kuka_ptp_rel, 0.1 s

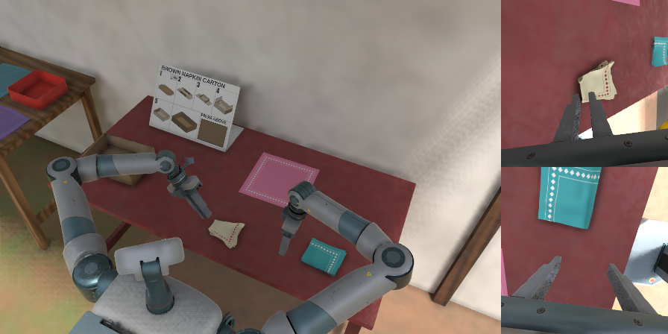R joints 109 40 -101 112 -74 80 -21, 550 -158 897, 0 10 -99, -100 -1 0, 88. L joints 95 57 -95 114 113 -60 52, 548 174 866, 1 -57 -82, 2 -82 57, 17. Torso joints 550. Base. Camera -333 -410 2158, 65 30 -70, 43 -90 2

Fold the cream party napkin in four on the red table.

R: PTP_REL {A1 -0.13, A2 -0.05, A3 0.12, A4 -0.04, A5 0.06, A6 -0.25, A7 0.02}
L: PTP_REL {A1 0.10, A2 -0.21, A3 0.03, A4 -0.10, A5 -0.07, A6 -0.39, A7 -0.60}
